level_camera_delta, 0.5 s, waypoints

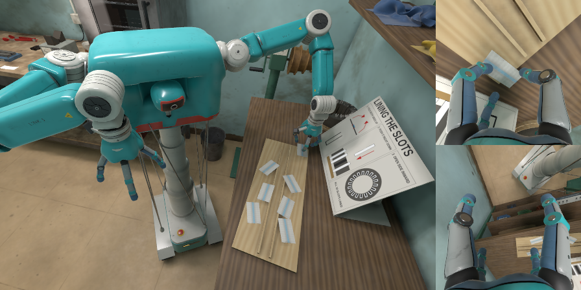R -196 421 322, 0 100 0, 95 0 31, 126, tips 0 -73 123, 72 0 123, 0 72 123, -72 0 123. L 414 658 684, 2 100 7, -94 -1 34, 53, tips 0 33 123, 42 0 123, 0 -33 123, -100 0 105. Base. Camera 1605, 2 71 71, 100 -3 0

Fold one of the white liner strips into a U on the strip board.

R500500499500500500500t500500500i500500500m500500500r500500500 L503509508492496502499t500500500i500500500m500500500r499500499 B500500500
